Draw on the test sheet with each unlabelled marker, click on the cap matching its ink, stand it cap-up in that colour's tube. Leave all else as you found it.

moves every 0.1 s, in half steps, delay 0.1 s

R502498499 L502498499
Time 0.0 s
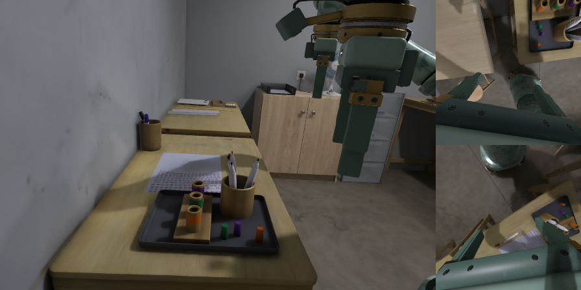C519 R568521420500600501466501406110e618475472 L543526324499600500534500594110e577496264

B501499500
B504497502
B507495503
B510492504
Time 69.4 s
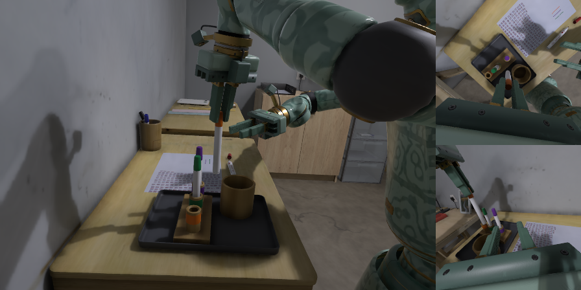C519 R518548416417518448447500585036e595540511 L505531374489599512582502557014e545503309

L455528418
L461526448498498501500
L473516471
L488506489
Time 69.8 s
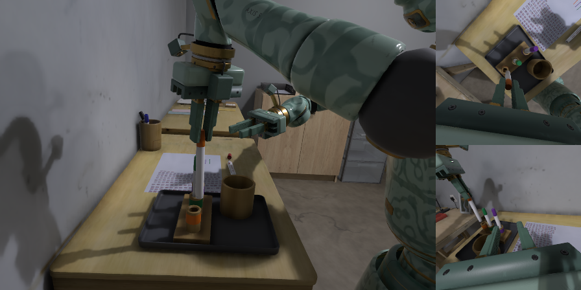C519 R517548416417518448447500585036e595540511 L497536362490599511582502557014e547507304

L497502497
hold
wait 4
L500504500
L500510500
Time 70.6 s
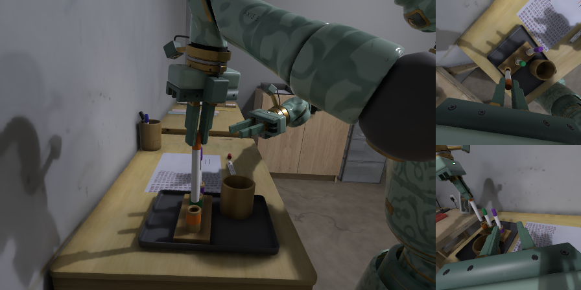C519 R517548416417518448447500585036e595540511 L496537361489599511582502557014e547508304

L500516500501500502500
L500520500
R502498499 L502526499503500501500
L502532499
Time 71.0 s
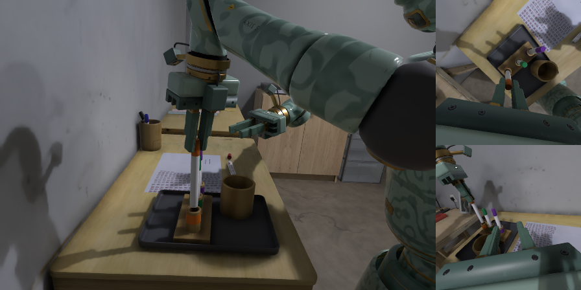C519 R517548416417518448447500585036e595540511 L496541361489599511582503558014e547511302

L502538499
L502540499
L502534499
L502526499
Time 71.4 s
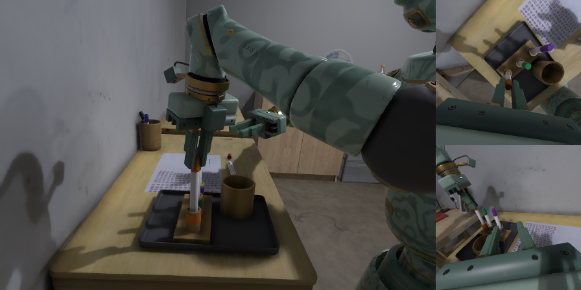C519 R517548416417518448447500585036e595540511 L496549361488599512582503557014e548515301

L502516499
L500506500
L500500500
L502500499500500500514
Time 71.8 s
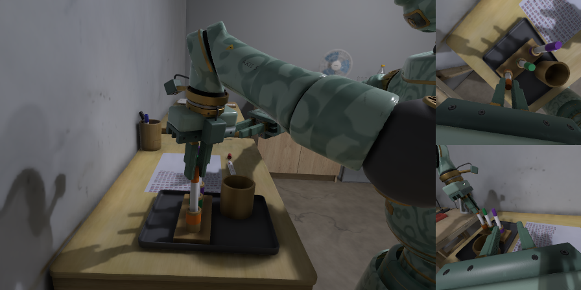C519 R517548416417518448447500585036e595540511 L496553361488599512582502557014e548517301

hold
hold
hold
hold
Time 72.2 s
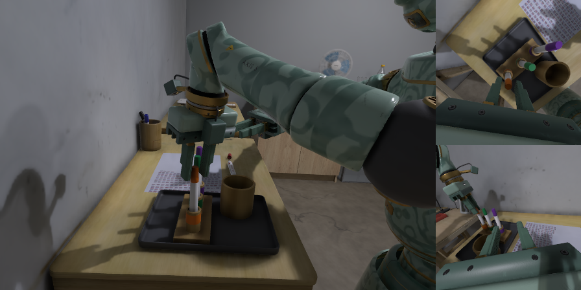C519 R517548416417518448447500585036e595540511 L496553361488599512582502558028e548517301

hold
hold
hold
hold
hold
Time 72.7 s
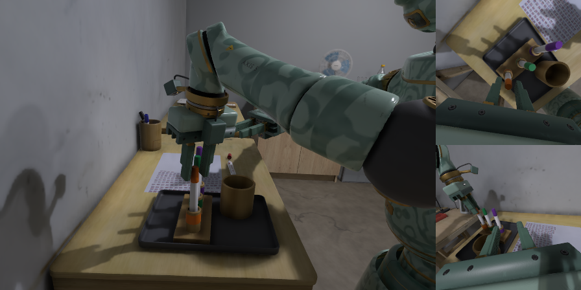C519 R517548416417518448447500585036e595540511 L496553361488599512582502558028e548517301

L501490502
L501480502
L502458499
L502434499
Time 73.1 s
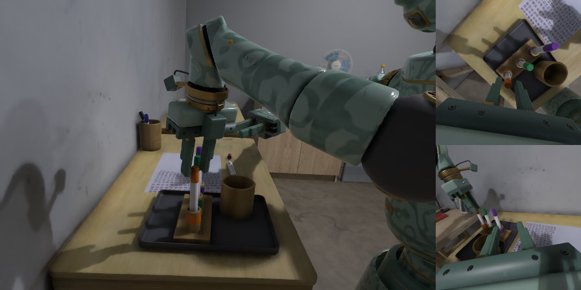C519 R517548416417518448447500585036e595540511 L496548361488599512582502557028e548514301

L500420500
L500418500
L500430500
L500448500
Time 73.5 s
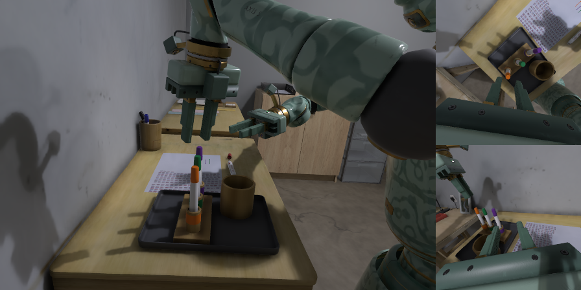C519 R517548416417518448447500585036e595540511 L496531361488599512582503558028e547505304

L502472499
L503490501
hold
L500498500
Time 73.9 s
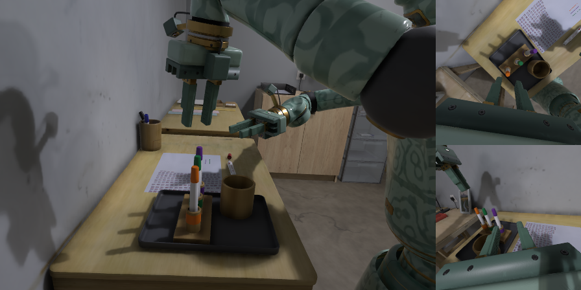C519 R517548416417518448447500585036e595540511 L496528361488599512582503558028e547503305

hold
hold
hold
hold
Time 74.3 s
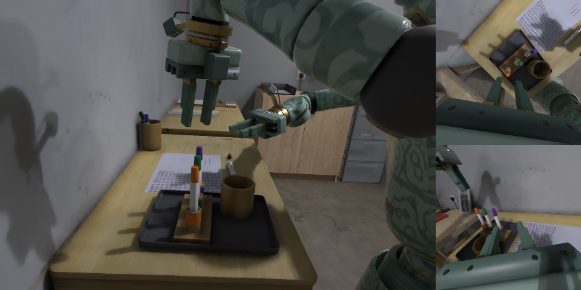C519 R517548416417518448447500585036e595540511 L496528361488599512582503558028e547503305

hold
hold
hold
hold
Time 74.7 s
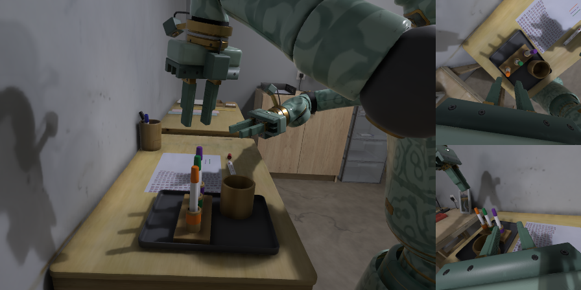C519 R517548416417518448447500585036e595540511 L496528361488599512582503558028e547503305

done
